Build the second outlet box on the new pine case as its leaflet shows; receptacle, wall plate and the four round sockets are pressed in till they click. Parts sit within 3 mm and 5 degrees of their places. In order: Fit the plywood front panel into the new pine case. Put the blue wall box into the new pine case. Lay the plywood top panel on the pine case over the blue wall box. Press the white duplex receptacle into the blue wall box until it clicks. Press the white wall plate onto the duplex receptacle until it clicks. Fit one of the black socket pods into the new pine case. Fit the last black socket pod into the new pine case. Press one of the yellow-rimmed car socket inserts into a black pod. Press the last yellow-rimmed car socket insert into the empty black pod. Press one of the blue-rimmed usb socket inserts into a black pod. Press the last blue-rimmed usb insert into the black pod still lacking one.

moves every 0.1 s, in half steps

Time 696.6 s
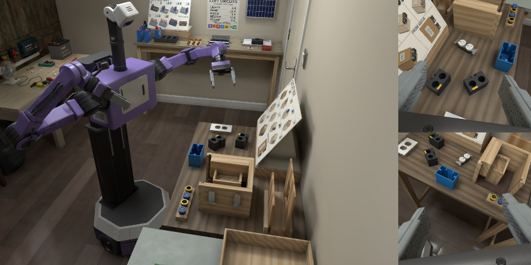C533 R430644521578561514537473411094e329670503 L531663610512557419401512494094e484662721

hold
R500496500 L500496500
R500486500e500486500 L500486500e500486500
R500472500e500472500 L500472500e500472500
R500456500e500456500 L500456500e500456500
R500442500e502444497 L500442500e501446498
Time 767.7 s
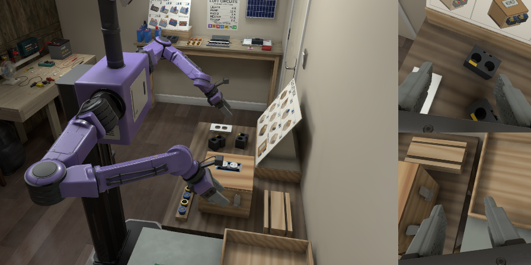C533 R521680432563577512519500402051e408634395 L538697603564577502504500400081e450631660

L452592600501506503508
L454588592501532506500
L457580582501540506500
L464564567501532503500
L474548553500522500500
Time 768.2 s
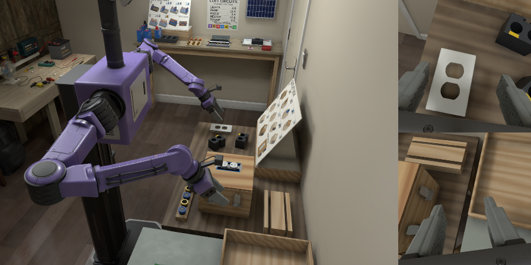C533 R521680432563577512519500402051e408634395 L530714620561579491486500401089e431634661

L485530533
hold
hold
hold
hold
hold
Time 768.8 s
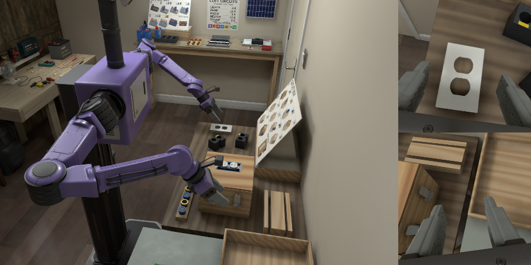C533 R521680432563577512519500402051e408634395 L529716623561579489482500402089e428634661

L506516499
L511532498499500502500
L517548497
L519554496
L519552496
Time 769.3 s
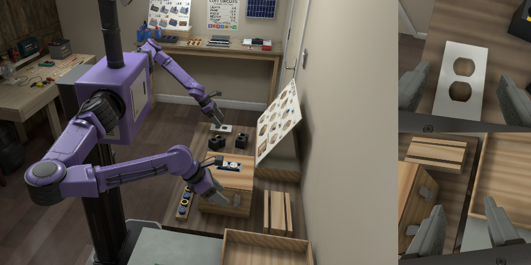C533 R521680432563577512519500402051e408634395 L531724622560579489483500402089e435634661

L517544497502500501500
L514536497
L511530498
L506520499
L503512499
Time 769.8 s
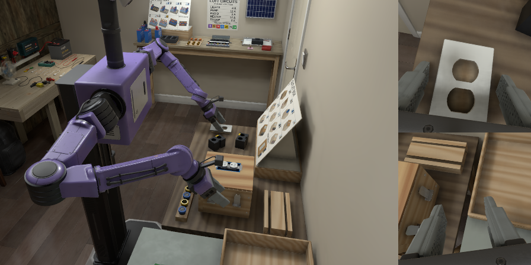C533 R521680432563577512519500402051e408634395 L534731622560579490483500402089e445634661

hold
hold
hold
L500498500500500500460
L500500500500500500460
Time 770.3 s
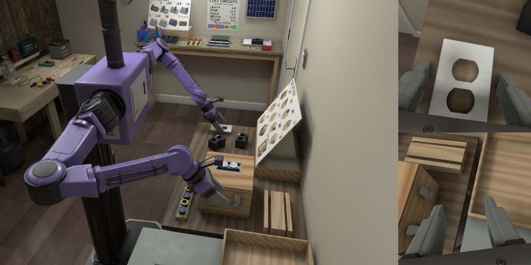C533 R521680432563577512519500402051e408634395 L534731622560579490483500402074e446633661

L500500500500500500460
L500500500500500500490
L500500500500500500490
L500500500500500500490
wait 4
L500478500
L499456494
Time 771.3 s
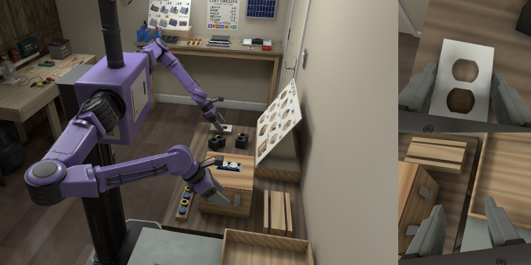C533 R521680432563577512519500402051e408634395 L534729622560579490483500402071e445634661

L500440468
L499436437
L502440405
L503448381
L502452369
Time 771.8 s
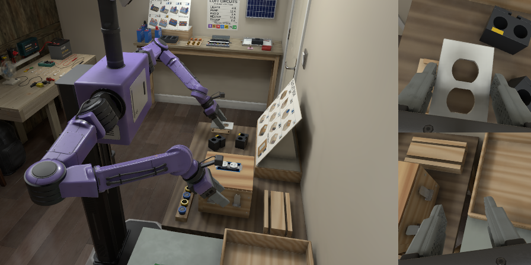C533 R521680432563577512519500402051e408634395 L534718606560579490483500402071e445633661

L502454366
L500456365e611472469
Re499506502 L500456365e618472457
L498456364
L499456362
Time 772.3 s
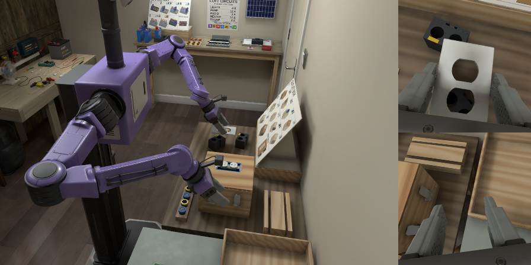C533 R521680432563577512519500402051e408634395 L534709579560579490483501401071e467628654

L499456362
L498454364
L498454364
L498454364
L498456364
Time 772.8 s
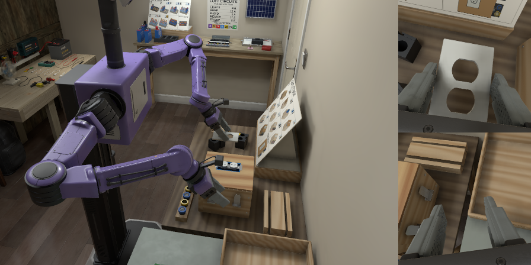C533 R521680432563577512519500402051e408634395 L534700551560579490483501401071e491621635

L498456364
L500456365498502499500
L500454365
L498454364
L498454364
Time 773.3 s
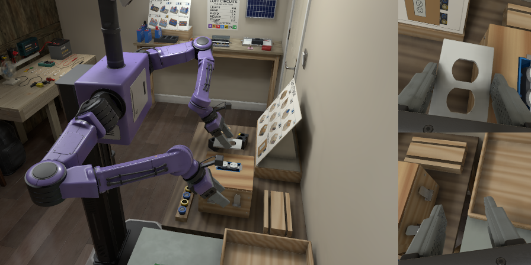C533 R521680432563577512519500402051e408634395 L534691524560579489482500402071e504617610

L498454364
L499458366
L500480379
L498506400
L499532434
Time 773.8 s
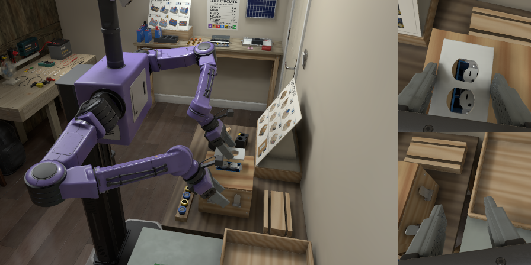C533 R521681432563577512519500402051e408634395 L533686499560579490482500402071e507616586

L499544466
L501536488
hold
hold
hold
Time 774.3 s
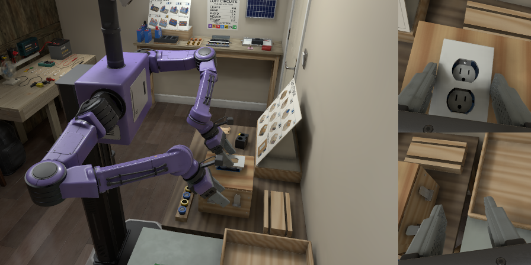C533 R521680432563577512519500402051e408634395 L533691496560579489482500402071e507620581

hold
L497512501502498501500
L497522501
L497528501
L498528499
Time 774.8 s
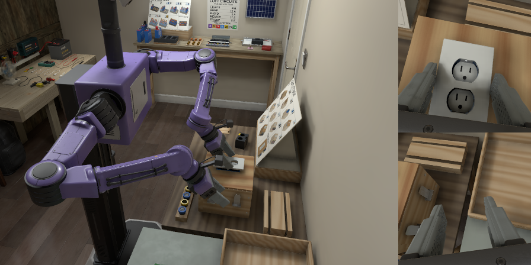C533 R521680432563577512519500402051e408634395 L533695496560579490483501401071e507621580

L498520499
hold
hold
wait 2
L502504501
L503510499
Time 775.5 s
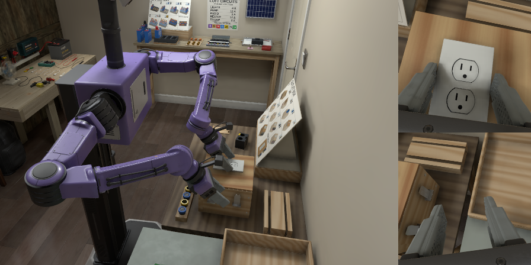C533 R521680432563577512519500402051e408634395 L533697496560579490483500402071e507623580

L503514499
L503516499
L504518501
L504522501
L504524501
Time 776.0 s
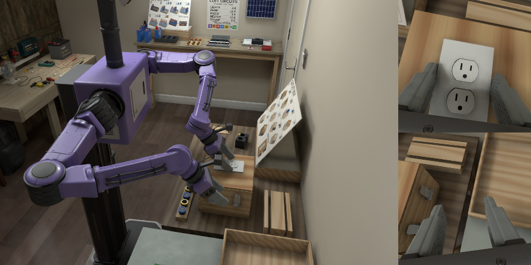C533 R520680432563576512519500402051e408634395 L533698496561579490483500401071e507624579

L504522501
L504512501
L502504501
L499496502
L499492502
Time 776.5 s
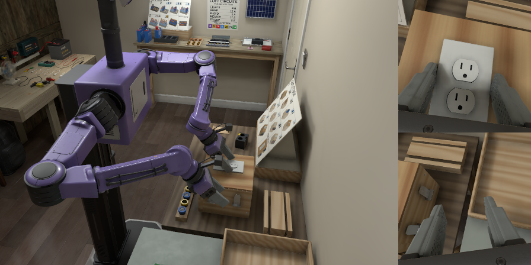C533 R521681432563577512519500402051e408634395 L533698496560579490483501402071e507623579

hold
L499492502
hold
hold
hold
L500504500
